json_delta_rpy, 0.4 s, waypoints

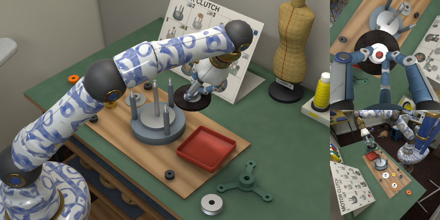R 542 -154 1019, -5 48 -87, 99 14 1, 17, tips 0 -34 147, 8 4 146, -5 5 145. Base. Camera -227 -881 1872, 50 56 -66, 71 -70 -5

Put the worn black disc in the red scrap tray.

{"arm": {"position": {"x": 4.0, "y": -44.1, "z": -83.3}, "rotation": {"roll": 0.0, "pitch": -0.4, "yaw": -5.6}, "grip": 0.02, "thumb": {"thumb_x": -1.0, "thumb_y": 16.1, "thumb_z": -5.1}, "index": {"index_x": -7.8, "index_y": -9.8, "index_z": -6.9}, "middle": {"middle_x": 9.8, "middle_y": -10.9, "middle_z": -8.0}}}
